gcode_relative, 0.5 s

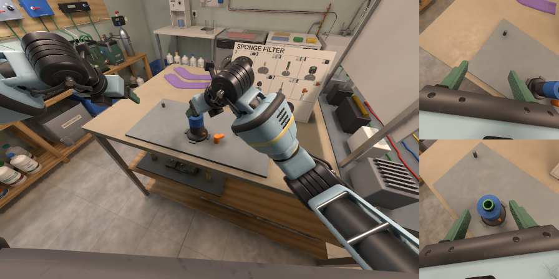R 605 60 155, 53 43 -73, 63 -78 0, 77. L 594 312 192, 63 8 -77, 11 -99 -2, 80. Camera 198 4 448, 68 3 -74, 5 -100 0

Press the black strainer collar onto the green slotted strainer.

T1 G91 G1 X6.8 Y-53.9 Z39.4 A-1.2 B1.8 C-10.4 S69.8
